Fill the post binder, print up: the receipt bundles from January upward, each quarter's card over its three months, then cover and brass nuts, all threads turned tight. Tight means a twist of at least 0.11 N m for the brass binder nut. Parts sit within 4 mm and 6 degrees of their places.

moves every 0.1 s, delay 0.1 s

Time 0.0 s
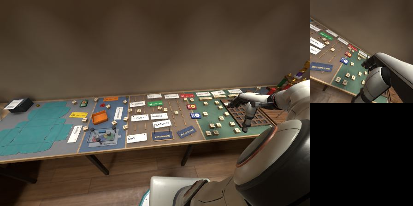C544 R612624352500600500502500600136t521485675i530648677m506649678r482650673l460647646e536535257

hold
B501498500
B503491500
B506482500
R502500500 B509472500
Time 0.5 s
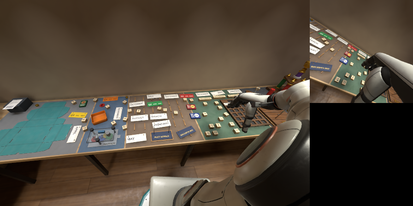C544 R612624352501600500502500600136t521485675i530648677m506649678r482650673l460647646e537535257

B511464500
B514458500
B516451500
B518446500
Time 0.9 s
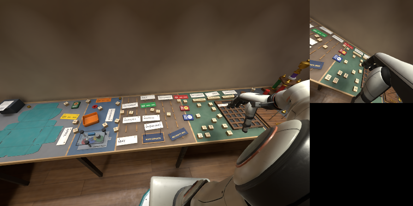C544 R612624352501600500502500600136t521484675i530648677m506649678r482650673l460647646e537535257

B519441499
B520438499
R500500500 B520437500
B521434500
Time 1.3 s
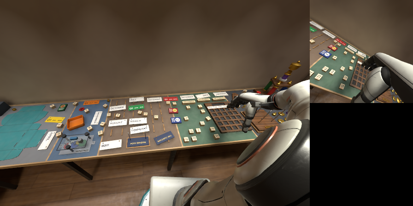C544 R612624352501600500502500600136t521484675i530648677m506649678r482650673l460647646e537535257

B520437500
B520437500
B519442500
B518445500
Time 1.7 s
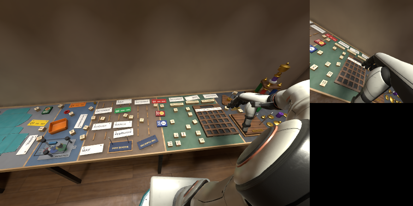C544 R612624352500600500502500600136t521484675i530648677m506649678r482650673l460647646e536536257

B516450500
B514457500
B512465499
B509474499
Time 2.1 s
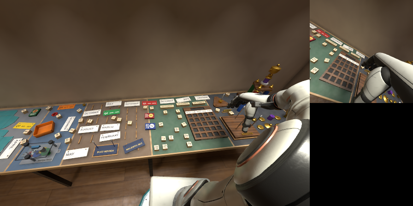C544 R612625352500600500502500600136t521484675i530648677m506649678r482650673l460647646e536536257

B506481500
B503490500
hold
hold
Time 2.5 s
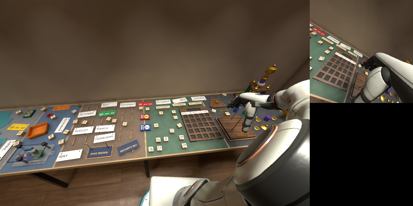C544 R612624352500600500502500600136t521484675i530648677m506649678r482650673l460647646e536536257

hold
hold
hold
R500502500
R500508500e500508500
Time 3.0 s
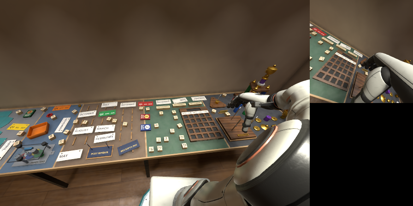C544 R612624352501600500502500600136t521484675i530648677m506649678r482650673l460647646e537535257

R500516500e500517500
R499522499e500522500
R499526499e501521501
R500523500e501520500
